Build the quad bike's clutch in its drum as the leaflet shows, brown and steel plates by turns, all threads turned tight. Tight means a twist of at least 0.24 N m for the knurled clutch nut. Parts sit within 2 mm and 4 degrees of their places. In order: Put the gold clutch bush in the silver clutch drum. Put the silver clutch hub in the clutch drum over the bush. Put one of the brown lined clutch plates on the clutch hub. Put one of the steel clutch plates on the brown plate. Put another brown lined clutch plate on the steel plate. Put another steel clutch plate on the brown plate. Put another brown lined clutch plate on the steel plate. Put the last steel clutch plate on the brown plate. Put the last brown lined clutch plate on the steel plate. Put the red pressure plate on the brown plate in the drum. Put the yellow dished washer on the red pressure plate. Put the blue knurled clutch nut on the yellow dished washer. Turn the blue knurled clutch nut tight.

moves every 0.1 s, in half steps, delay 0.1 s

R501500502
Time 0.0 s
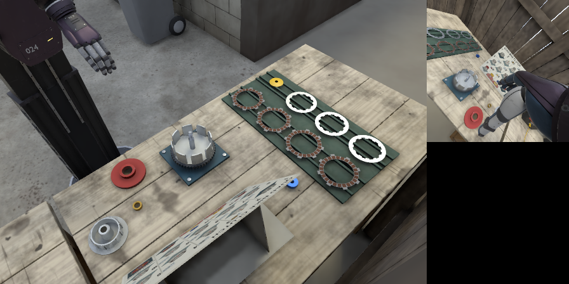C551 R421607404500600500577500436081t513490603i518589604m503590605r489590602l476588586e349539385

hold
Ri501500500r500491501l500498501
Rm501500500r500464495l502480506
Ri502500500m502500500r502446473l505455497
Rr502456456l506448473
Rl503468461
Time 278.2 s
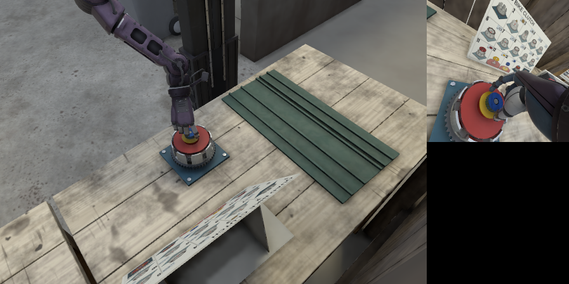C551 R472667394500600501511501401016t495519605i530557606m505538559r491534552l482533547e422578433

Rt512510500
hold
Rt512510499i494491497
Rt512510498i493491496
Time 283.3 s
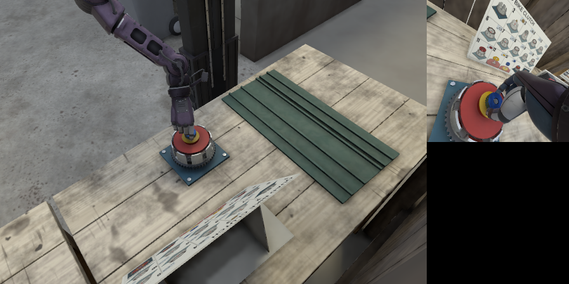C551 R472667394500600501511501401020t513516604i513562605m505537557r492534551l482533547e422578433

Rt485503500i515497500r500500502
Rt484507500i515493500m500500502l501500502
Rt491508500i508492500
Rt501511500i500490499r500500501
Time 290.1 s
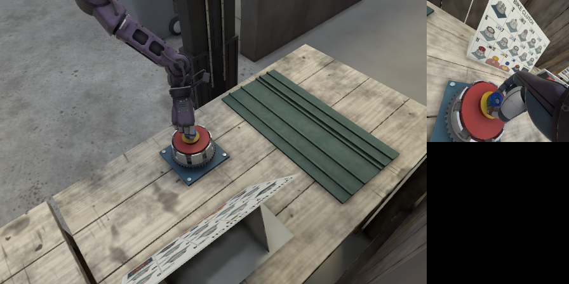C551 R473668394500600500507500400015t513520604i513559605m505537554r492534549l482534544e422579433

R497498501499534502500
R497498501500528500500
R497498501500524500500
R496498500500520500500
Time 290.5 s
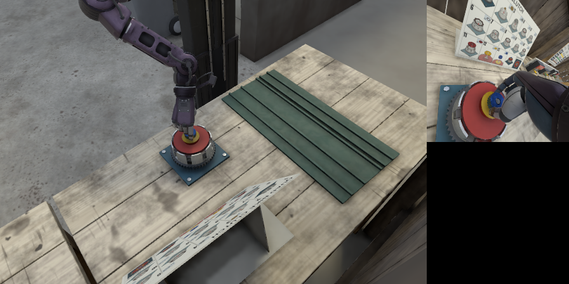C551 R473668394500600500488500401015t508520604i515559605m505538553r491535548l482534543e425581431

R495498502499520502500t512538482r500501499l500501499
R495498502499520502500
R495498502499520502500
R495498502500516500500t515538481i504463480
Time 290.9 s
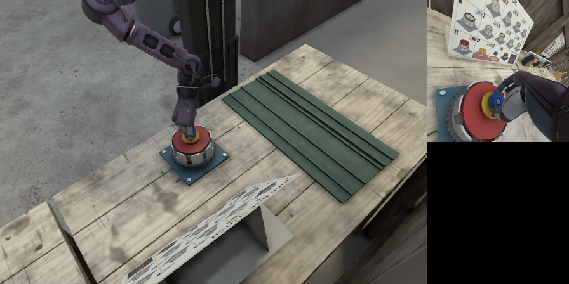C551 R473668393500600500476500403015t507520604i516559605m505538553r491536547l482535543e426582429

R499498504500512500500
hold
R499498502499508502500
R499498502500508500500t515538481i506463481
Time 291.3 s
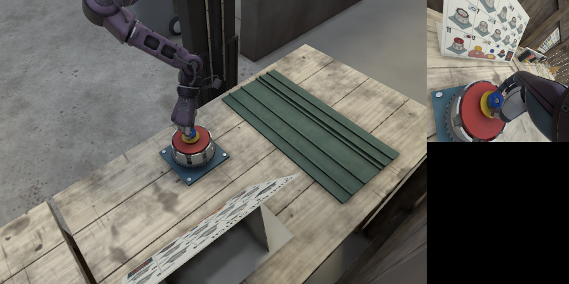C551 R472668394500600500470500405015t508520604i514559605m505538553r491536547l482535543e427583428

R499498502500508500500
R501498503500508500500
R501498503500508500500
R501498503500508500500t515539480i506464482
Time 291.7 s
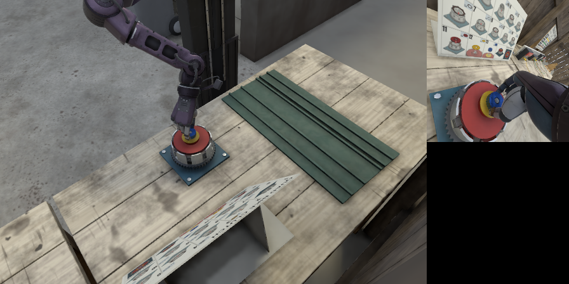C551 R472668394500600500466500406015t509520604i514559605m505538553r491536547l482535543e427583428

R501498503500508500500
R501498503500508500500
R501498503500508500500
R501498503500508500500t516539480
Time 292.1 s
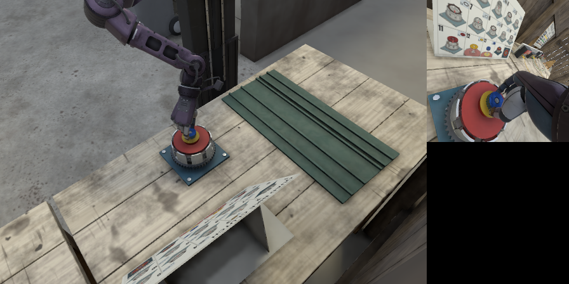C551 R472668394500600500462500407015t509520604i514559605m505538553r491536547l482535543e428584428

R501498503499508502500
R501498503499508502500
R504498501500508500500
R501498503500498500500t516539479
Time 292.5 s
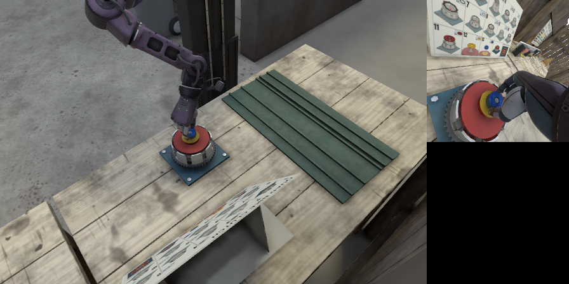C551 R472668394499600499459499409015t510520604i514559605m505538553r491536547l482535543e428584427

hold
hold
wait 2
Rt511527490i503473490
Rt503507499i500494499
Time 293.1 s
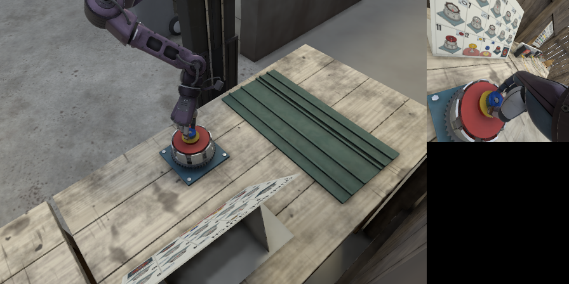C551 R472668394500600499461499408015t512520604i514559605m505538553r491536547l482535543e428584427

Rt499499500i499501500
Rt500497500i499503500
Rt501492500i499506500m500500501r500500501l500500501
R502500501t502486499i499513499m500499505r500500503l500499503
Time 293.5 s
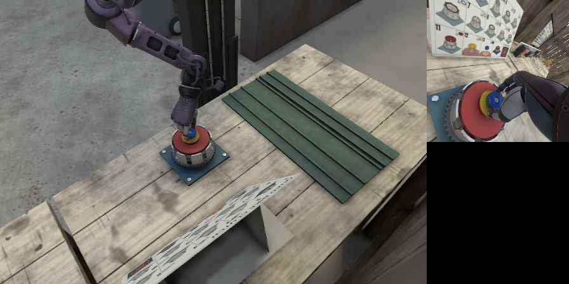C551 R472668394499600499460499408020t511517604i514562606m505538553r491536547l482535543e428584427

Rt501490500i499510500m500498506r500499503l501498503
Rt500495500i499504500m500499506r500498505l500499503
Rt500500501m500500505r500499503
Rt500501500r500500503l500500501
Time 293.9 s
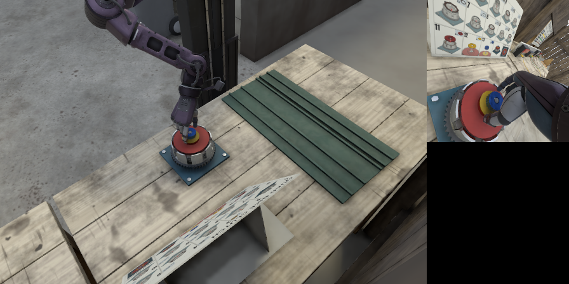C551 R472668394500600499460499408035t513507604i513572605m505536559r492534551l482533546e428584427

Rr500500503l500500501
Rt500501500r500500502l500500501
Rr500500502l500500501
Rr500500501l501500501
R502478501l501500501
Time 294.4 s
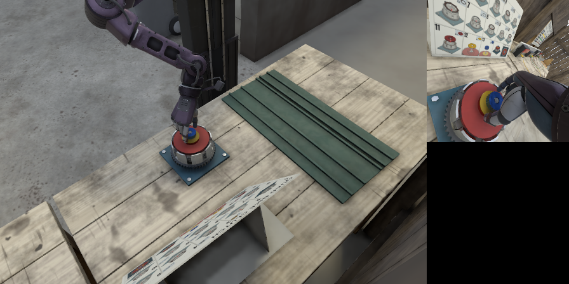C551 R472668394500600499460499408033t513508604i513571605m505536562r492534555l481533547e428584427

R502450501l500500501
R501422503l500500501
R501406503l500500501
R501414503
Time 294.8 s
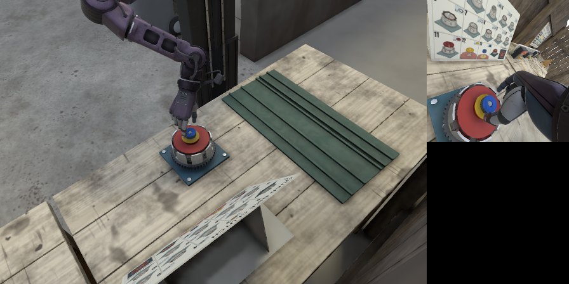C551 R472660394500600499460499408033t513508605i513571605m505536562r492534555l482533549e425581429

R502434501
R502452501
R503456499
R502454501
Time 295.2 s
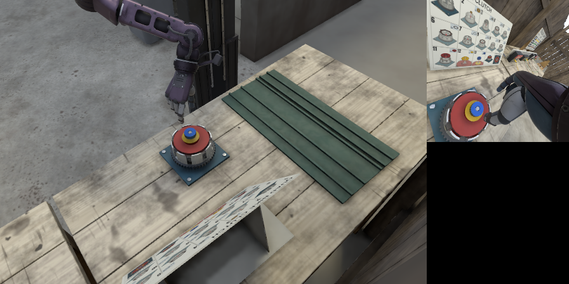C551 R472646394500600499460499408033t513508605i513571605m505536562r492534555l482533549e421575434

R504452501e496464505
R504458501e508442497
R504474501e508458497
hold
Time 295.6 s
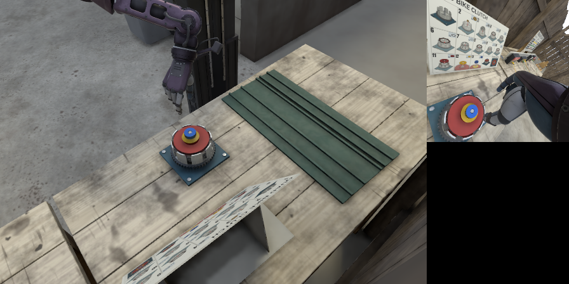C551 R472637394499600499460499408033t513508605i513571605m505536562r492534555l482533549e421568435

hold
hold
hold
hold
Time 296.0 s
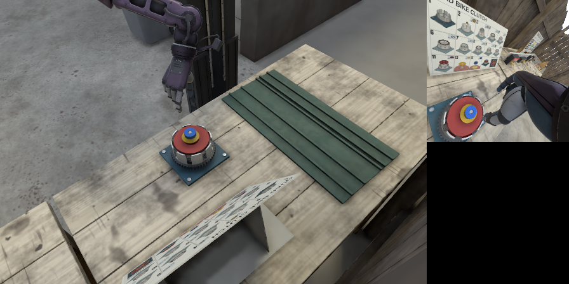C551 R472635394499600499460499408033t513508605i513571605m505536562r492534555l482533549e421566435

hold
hold
hold
hold
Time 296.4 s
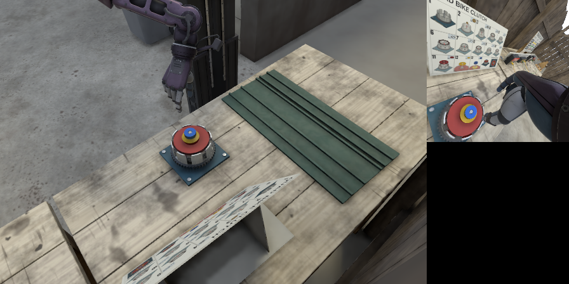C551 R472635394499600499460499408033t513508605i513571605m505536562r492534555l482533549e421566435

hold
hold
hold
hold
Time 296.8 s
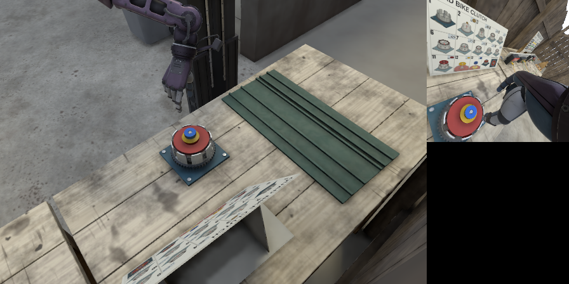C551 R472635394499600499460499408033t513508605i513571605m505536562r492534555l482533549e421566435

done
